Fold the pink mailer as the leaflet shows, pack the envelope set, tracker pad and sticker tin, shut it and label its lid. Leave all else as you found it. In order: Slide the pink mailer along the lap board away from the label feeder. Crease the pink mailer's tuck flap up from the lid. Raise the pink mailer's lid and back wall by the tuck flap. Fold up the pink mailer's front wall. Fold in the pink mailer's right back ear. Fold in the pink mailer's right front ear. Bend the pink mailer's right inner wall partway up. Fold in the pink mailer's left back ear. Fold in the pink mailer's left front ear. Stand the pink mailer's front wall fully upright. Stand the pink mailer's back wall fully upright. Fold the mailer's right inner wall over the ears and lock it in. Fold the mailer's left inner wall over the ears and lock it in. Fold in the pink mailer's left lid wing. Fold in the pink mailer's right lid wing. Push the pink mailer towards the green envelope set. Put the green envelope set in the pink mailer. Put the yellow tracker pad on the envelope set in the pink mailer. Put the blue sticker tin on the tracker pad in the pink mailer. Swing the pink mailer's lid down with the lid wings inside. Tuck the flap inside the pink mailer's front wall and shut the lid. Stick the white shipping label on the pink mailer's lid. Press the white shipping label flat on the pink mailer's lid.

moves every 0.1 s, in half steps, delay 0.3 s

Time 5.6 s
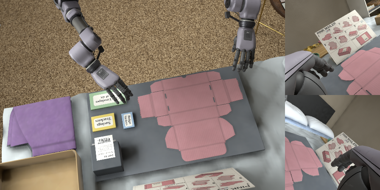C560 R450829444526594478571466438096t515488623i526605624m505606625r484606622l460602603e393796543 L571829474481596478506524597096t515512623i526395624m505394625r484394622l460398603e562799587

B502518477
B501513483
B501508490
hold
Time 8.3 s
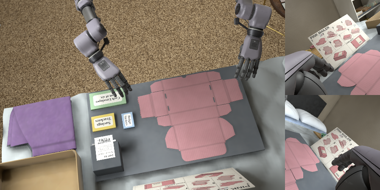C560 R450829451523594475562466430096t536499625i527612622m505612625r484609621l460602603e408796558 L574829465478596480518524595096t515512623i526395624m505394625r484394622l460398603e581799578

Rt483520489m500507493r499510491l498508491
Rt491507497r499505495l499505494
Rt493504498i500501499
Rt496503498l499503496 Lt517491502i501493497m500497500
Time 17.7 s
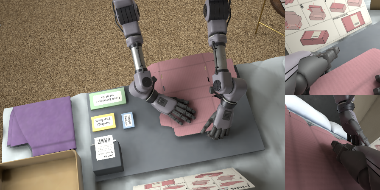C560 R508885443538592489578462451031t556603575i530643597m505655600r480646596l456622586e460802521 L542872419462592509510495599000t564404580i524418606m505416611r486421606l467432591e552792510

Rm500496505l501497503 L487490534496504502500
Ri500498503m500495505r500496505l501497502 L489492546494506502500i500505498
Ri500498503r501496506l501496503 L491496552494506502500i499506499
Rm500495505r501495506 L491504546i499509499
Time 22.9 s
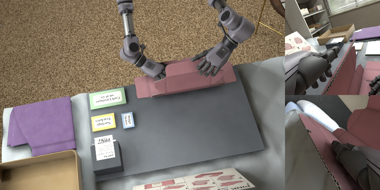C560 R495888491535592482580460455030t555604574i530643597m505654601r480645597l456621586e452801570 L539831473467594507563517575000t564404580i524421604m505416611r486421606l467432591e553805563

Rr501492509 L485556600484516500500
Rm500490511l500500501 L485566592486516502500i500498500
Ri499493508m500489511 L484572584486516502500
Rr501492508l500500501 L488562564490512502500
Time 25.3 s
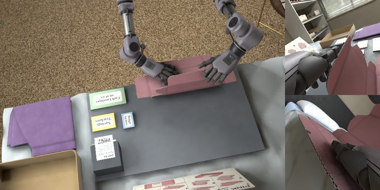C560 R495887491535592483580461455027t555604574i530641599m505652603r480643599l456622585e452801570 L547829459471596501568520571000t564404580i524420605m505416611r486422606l467432591e562805550

R508482516484478494500i501505494m500509492r499507493 L580504506494524488500
R507496526478476489500m500511490r499507493 L564518512488524486500
R509504526476476487500i500502498m500508492 L552524513484524486500
R509506522480482489500 L544528513482522486500
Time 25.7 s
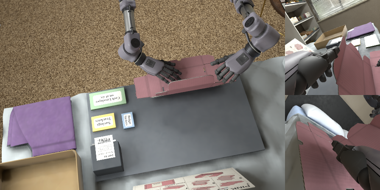C560 R495879490534593485584462461022t555604574i530640601m505642613r481638605l456622585e454800572 L561826458475597505578517561000t564404580i524420605m505416611r486422606l467432591e581801545

R510506516486486492500 L538528511482520484500
R506504510492492494500 L532526511482518486500
L522520509486514490500
L514512504492508494500
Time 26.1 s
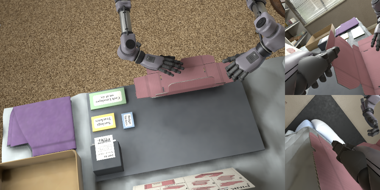C560 R498879495544587477586452482029t555604574i530643597m505653602r480645598l456622585e449801572 L573830460485599498588514545000t564404580i524420605m505416611r486422606l467432591e591798548

hold
L500502500
hold
hold
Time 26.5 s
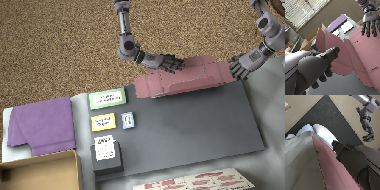C560 R498879496547585476585449486029t555604574i530643597m505653602r480645598l456622585e448801571 L579834462493599490593510534000t564404580i524420605m505416611r486422606l467432591e594797551

hold
Lt502503501i500499502
Lt511522514i500494511m500509497r500505499l500501500
Lt506553533i501485518m500526487r502520491l501507497
Lt478580542i501482516m500535475r502533475l504522487
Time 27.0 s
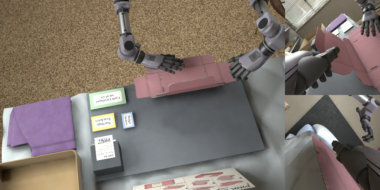C560 R498879496547585476585449486029t555604574i530643597m505653602r480645598l456622585e448801571 L579835462493599490593510534000t564404580i524420605m505416611r486422606l467432591e593797551

Lt443585529i501487508m500527472r502530466l505527477
Lt451556512r501517472l504521474
Lt467529499i500496500l502509484
Lt487511497m500502494l500502493
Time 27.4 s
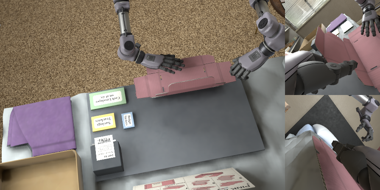C560 R498879496547585476585449486029t555604574i530643597m505653602r480645598l456622585e448801571 L579835462493599490593510534015t570453612i525403623m505442597r488443595l469441587e593797551

Lr500501498l500501497
hold
Lm500501499 B496500502
Ll500500499 B484500509
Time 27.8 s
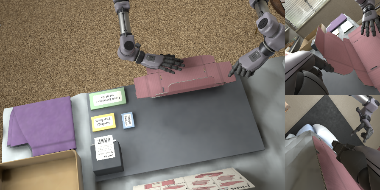C560 R498879496547585476585449486029t555604574i530643597m505653602r480645598l456622585e448801571 L579835462493599490593510534070t518510624i526396625m505455578r489459568l473462562e593797551

B468501518
B454501525
B447501528
B448501528
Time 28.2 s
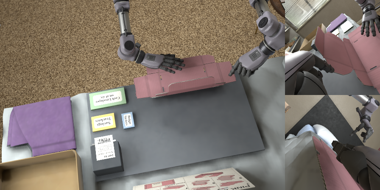C560 R499879499548585476585449488029t555604574i530643597m505653602r480645598l456622585e447801576 L580834466493599489593510536070t515512623i526397625m505456574r489460567l473462560e593797559

B455501525
B468501518
B485500509
hold
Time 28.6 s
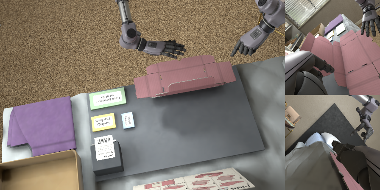C560 R501879519549585480586449493029t555604574i530643597m505653602r480645598l456622585e445801589 L584835491494599489590510542070t515512623i526397625m505456574r489460567l473462560e591797581

hold
hold
hold
hold
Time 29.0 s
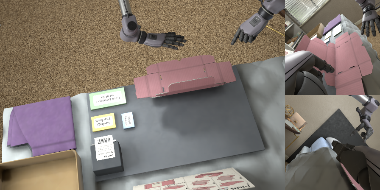C560 R502879528550585482586449496029t555604574i530643597m505653602r480645598l456622585e443801596 L585835503494599489588510546070t515512623i526397625m505456574r489460567l473462560e590797593

hold
hold
R500500500
hold
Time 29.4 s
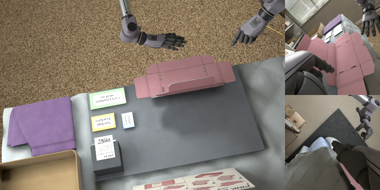C560 R502879527550585482586449496029t555604574i530643597m505653602r480645598l456622585e443801596 L586835502494599489589510545070t515512623i526397625m505456574r489460567l473462560e590797592

hold
R502508502 L489506492500504500500
R503514505 L474512482498508498500
R504522503500500498500 L456520469499514496500
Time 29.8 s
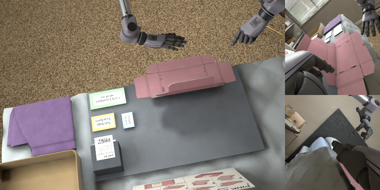C560 R502879527550585482586449496029t555604574i530643597m505653602r480645598l456622585e443801596 L586835502494599489589510545070t515512623i526397625m505456574r489460567l473462560e590797593

R504526503 L443528461497520495500
R506530503499500496500 L428536453497524495500
R510534503499500496500 L419544447495526493500
R510538499499496496500 L417550447495526493500
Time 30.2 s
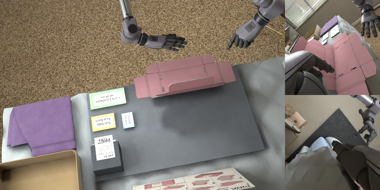C560 R503883528550584482585448496029t555604574i530643597m505653602r480645598l456622585e443802594 L579838498495599489592509539070t515512623i526397625m505456574r489460567l473462560e582800587

R513540496499494494500 L418558453497524493500
R511538494497492493500 L425566463499516494500
R509532495497490495500 L431574472499508492500
R509526497497490495500 L444580484499504492500
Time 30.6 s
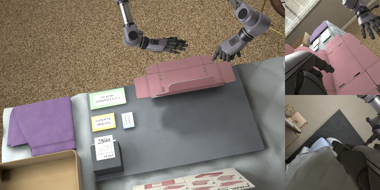C560 R505890528553583482584445498029t555604574i530643597m505653602r480645598l456622585e444803588 L563848487497599486598506521070t515512623i526397625m505456574r489460567l473462560e563802572

R509522495497492495500 L457578492499500494500
R505516493499492496500 L476564498
R507512493 L490548502
R514506476 L501536506500500498500
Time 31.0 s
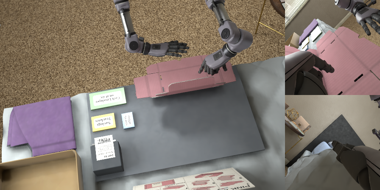C560 R507896527558580483581442505029t555604574i530643597m505653602r480645598l456622585e445805576 L550864482501599486599501514070t515512623i526397625m505456574r489460567l473462560e549800563

R520502462500498500500 L504528511
R518494460 L504526513
R510484473500500502500
R501464490501500506500
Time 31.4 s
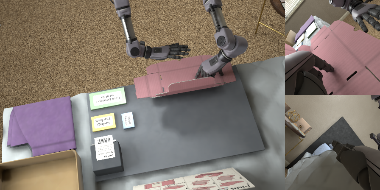C560 R509898524560579484580441508029t555604574i530643597m505653602r480645598l456622585e447806567 L548872482501599486599501515071t515512623i526395624m505456574r489460567l473462560e548799561

R495442495502500510500l500501499
R494434485504502513500
R498436469504502513500l499503496 Lt501501500
R503450450508502511500 Li500502501
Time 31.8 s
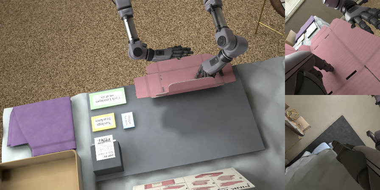C560 R511894518557581485582443508029t555604574i530643597m505653602r480645598l456621587e449806566 L548872482501599486599501515071t514512623i526394624m505456574r489460567l473462560e548799561

R505464438510502512500
R507486436509504509500l499505493 Lt502501500
R507504442507504505500l499504495
R504510462l499503496 Lt502502499i500503501
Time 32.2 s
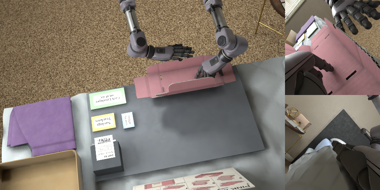C560 R510883512549587490587451504029t555604574i530643597m505653602r480645598l457619589e450805576 L548872482501599485599502515071t514512623i526394624m505456574r489460567l473462560e549799561

Rl499502497
R495496518500500500500 Li500504501
R492490539498500498500l500499501 Lt502502500
R488500557497500495500l500498503 Li499505502
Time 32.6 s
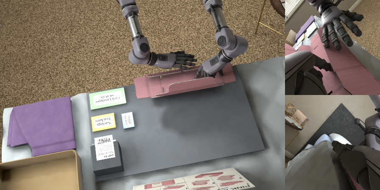C560 R512883502546588492589454502029t555604574i530643597m505653602r480645598l455625582e453805567 L548872482501599486599501515072t515512623i526393624m505456574r489460567l473462560e548799561

R483510560495500495500
R475504557498500500500 Li499506502
R467488548501500504500
R450466535504500513500l500499501 Lt502501499i499506502
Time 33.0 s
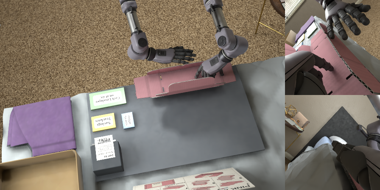C560 R510882510548587490588452504029t555604574i530643597m505653602r480645598l455624582e451805574 L548872482501599486599501515072t515512623i526393624m505456574r489460567l473462560e548799561

R432452522507502519500
R419444502503502519500 Li499507502
R412446483499500518500
R407450470496498516500 L500524512t502502500
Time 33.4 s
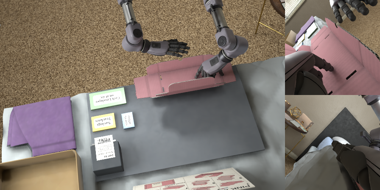C560 R502877518543590490590457503029t555604574i530643597m505653602r480645598l456622585e447804585 L548872482500599486599502515072t515512623i526394624m505456574r489460567l473462560e549799561

R409454462496500514500 Li499507502
R409460458494498513500
R412464453492498515500 Li499508503
R420472442492496515500 Lt502500500
